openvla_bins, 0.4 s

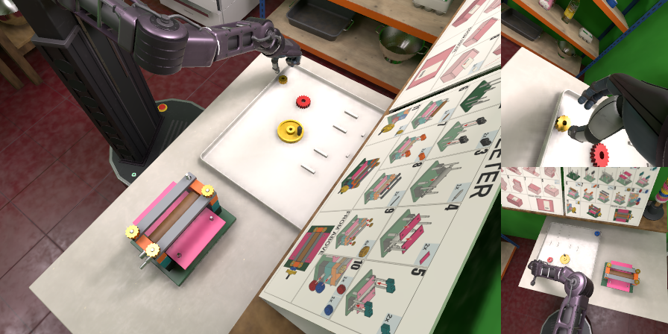R 96 -286 987, 5 48 88, 80 -54 25, 35, tips 13 16 104, 20 63 106, 6 63 106, -8 33 56, -18 33 50. Base. Camera 802, -4 -48 -88

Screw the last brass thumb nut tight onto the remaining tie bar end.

128 145 157 128 127 126 111 128 128 128 128 128 128 128 128 128 128 128 128 128 128 128 128 128 128
